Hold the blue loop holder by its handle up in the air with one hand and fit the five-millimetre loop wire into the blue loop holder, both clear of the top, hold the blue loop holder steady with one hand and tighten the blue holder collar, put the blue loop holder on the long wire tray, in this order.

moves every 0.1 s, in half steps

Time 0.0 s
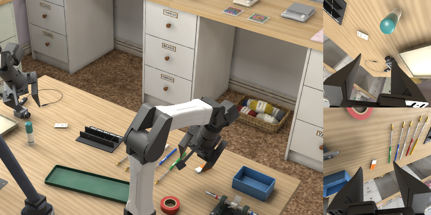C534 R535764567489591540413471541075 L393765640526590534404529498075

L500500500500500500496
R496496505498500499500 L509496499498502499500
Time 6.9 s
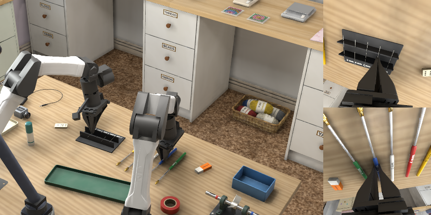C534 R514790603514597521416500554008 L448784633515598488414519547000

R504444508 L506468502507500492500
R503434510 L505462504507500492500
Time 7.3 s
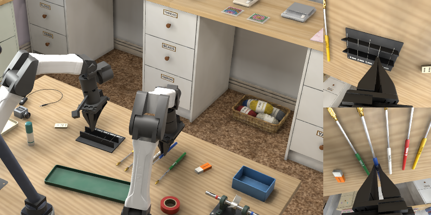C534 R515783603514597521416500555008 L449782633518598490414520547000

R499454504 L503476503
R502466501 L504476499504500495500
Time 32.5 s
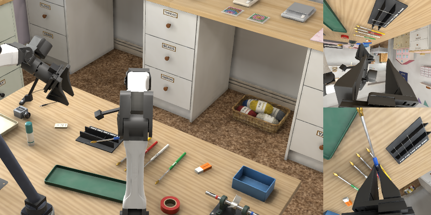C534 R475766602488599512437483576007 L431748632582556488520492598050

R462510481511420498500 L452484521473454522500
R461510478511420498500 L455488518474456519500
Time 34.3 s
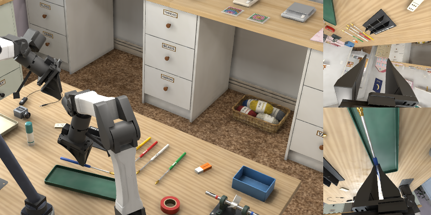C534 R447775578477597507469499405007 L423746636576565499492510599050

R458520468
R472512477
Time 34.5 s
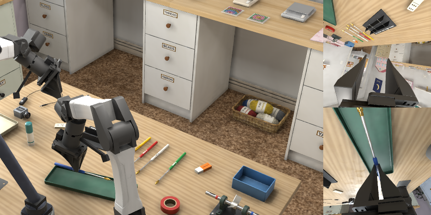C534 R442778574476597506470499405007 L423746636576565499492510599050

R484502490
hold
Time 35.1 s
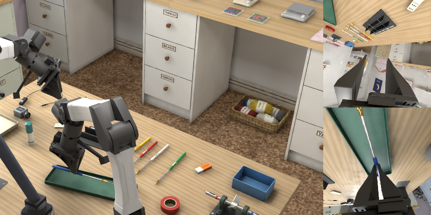C534 R441779573476597506470499405007 L423746636576565500492510599050

R497520516505494493500
R497536514501494490500
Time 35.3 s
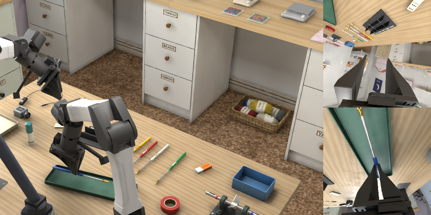C534 R441781574478597506472500404007 L423746636576565500492510599050

R497544508501494490500
R499542504501494492500
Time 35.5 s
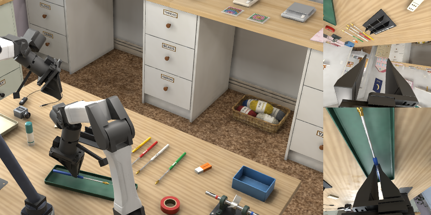C534 R441784574481598505473500404007 L423746636576565500492510599050

R499538502502496494500
R500534500499500496500
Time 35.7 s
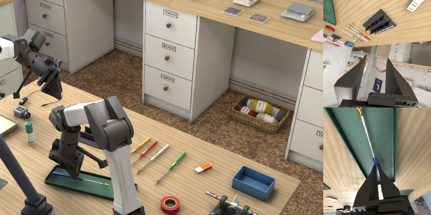C534 R440787575481598506474501403007 L423746636576565500492510599050

R501530498
R501524498499500497500
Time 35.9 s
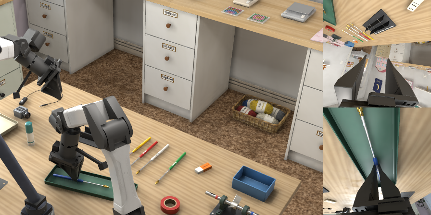C534 R440789575482598505474500404007 L423746636576565500492510599050

R501520498
R501516498501500498500
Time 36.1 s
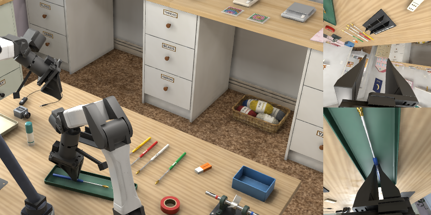C534 R440789575481598506474501404007 L423746636576565500492510599050

R501512498501500498500
R501510498
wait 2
R499508497500500500500
R499506497500500500510
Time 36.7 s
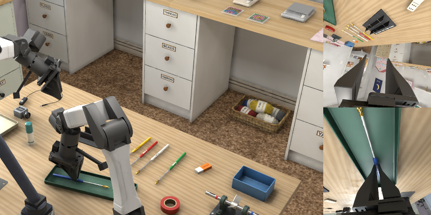C534 R440789575481598506474501404007 L423746636576565500492510599050

R498502499
R498500499
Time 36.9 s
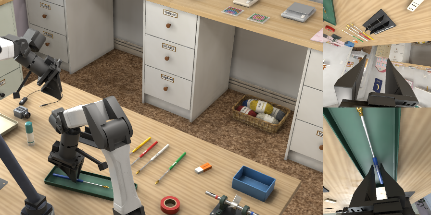C534 R440789575481598506474500404017 L423746636576565500492510599050

R498494499
R500486500500500500512
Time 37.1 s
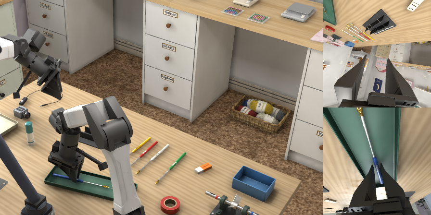C534 R440789575481598506474500404017 L423746636576565500492510599050

R500468500
R497448503502502501500
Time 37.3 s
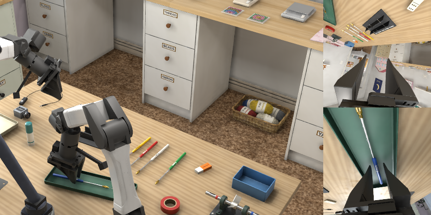C534 R441788574482598504473499404029 L423746636576565500492510599050

R503424516503508503500
R512406527502518505500
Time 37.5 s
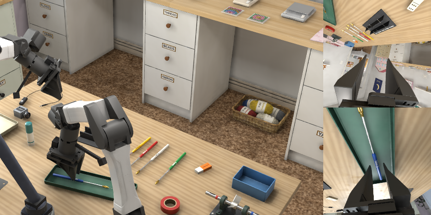C534 R441782575482598504472499404029 L423746636576565500492510599050

R525398543502528507500
R535398550499534508500
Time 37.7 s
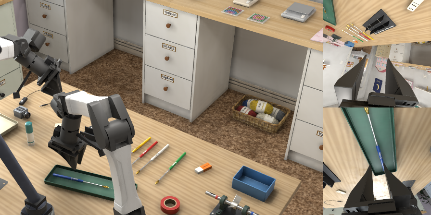C534 R443774579481598506464499407029 L423746636576565500492510599050

R532418543499530508500
R522448529496522505500
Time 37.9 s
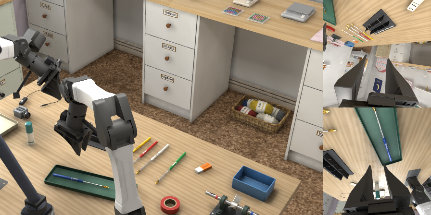C534 R446764584479597510454499411029 L423746636576565500492510599050

R511482510493512502500
R504498501494506500500
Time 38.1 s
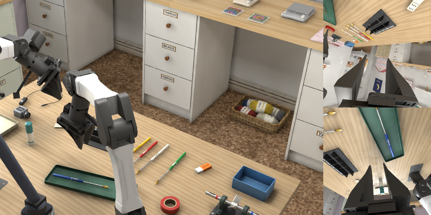C534 R448761586479597510451498413029 L423746636576565500492510599050

R501502498
hold
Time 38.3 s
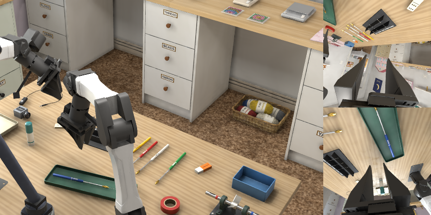C534 R448761586479597510450498413029 L423746636576565500492510599050

hold
hold
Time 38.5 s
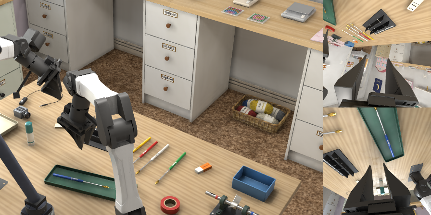C534 R448761586479597510450498413029 L423746636576565500492510599050

hold
hold
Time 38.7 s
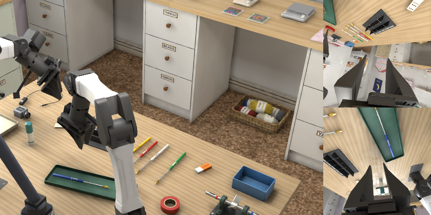C534 R448761586479597510450498413029 L423746636576565500492510599050

hold
hold
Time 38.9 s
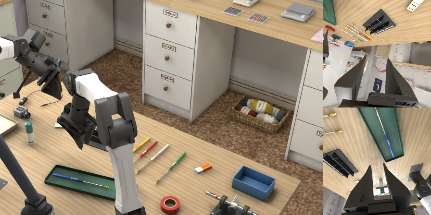C534 R448761586479597510450498413029 L423746636576565500492510599050

done
